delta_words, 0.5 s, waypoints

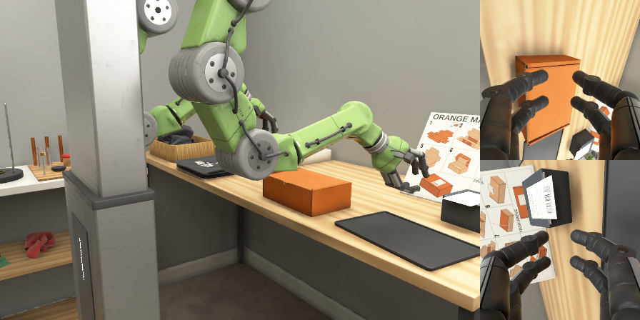R 447 260 984, 74 63 25, -59 78 -22, 25, tips 18 -20 147, 18 21 147, -18 20 147, -18 -20 147. L 79 197 1257, 46 82 34, 66 -57 49, 28, tips 18 22 147, 18 -22 147, -18 -22 147, -18 22 147. Base. Camera 1211, 0 21 98, 100 1 0

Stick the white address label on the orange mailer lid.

R right 51 down 23 near 52 tipaway 3 cw 3 tipright 8 open 1t500500500i500500500m500499500r500501500 L right 0 open 1t500501500i500500500m500500500r500500500 B501499500
